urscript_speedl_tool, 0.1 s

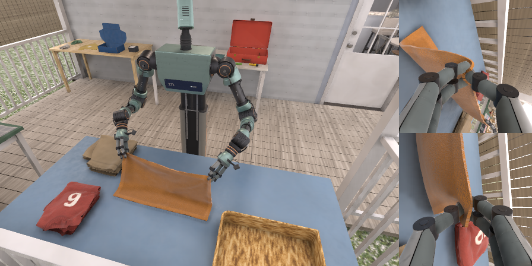R -399 782 851, 18 55 -81, -19 -79 -58, 0, tips 0 -6 145, 12 3 147, -12 1 146. L 60 774 691, -63 55 -55, -44 -84 -34, 0, tips 0 6 144, 12 -1 146, -12 0 145. Base. Camera 1761, 1 59 81, 100 -1 0

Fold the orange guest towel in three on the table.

speedl(in_tool([0.012, -0.135, -0.031, 0.13, -0.02, 0.06]), a=5) # right
rq_move(255) # right
set_thumb([0.000, 0.000, 0.000]) # right
set_index([0.000, 0.000, 0.000]) # right
set_middle([0.000, 0.000, 0.000]) # right
speedl(in_tool([-0.045, -0.112, -0.007, 0.12, -0.11, -0.02]), a=5) # left
rq_move(255) # left
set_thumb([0.000, 0.000, 0.000]) # left
set_index([0.000, 0.000, 0.000]) # left
set_middle([0.000, 0.000, 0.000]) # left
set_base([0.000, 0.000, 0.00])
